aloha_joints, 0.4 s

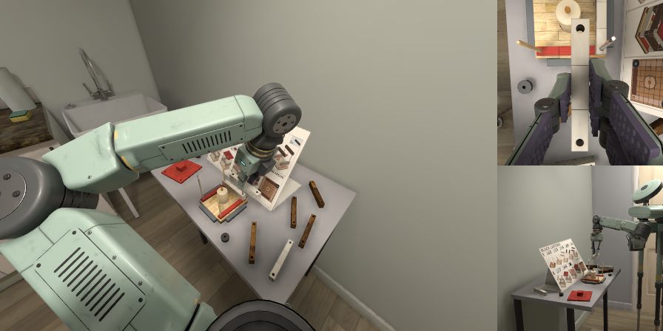R joints -75 111 62 129 75 105 -111, 589 80 990, 20 27 -94, 80 -60 0, 15. Torso joints 598. Base. Head 9 39. Camera 241 14 1338, 76 12 -63, 16 -99 0
[-1.303, 1.929, 1.083, 2.250, 1.309, 1.829, -1.939, 0.13, 0.598, 0.000, 0.000, 0.000, 0.158, 0.687]

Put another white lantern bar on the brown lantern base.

[-1.541, 1.909, 1.090, 2.165, 1.366, 1.783, -1.635, 0.08, 0.599, 0.000, 0.000, 0.000, 0.158, 0.687]
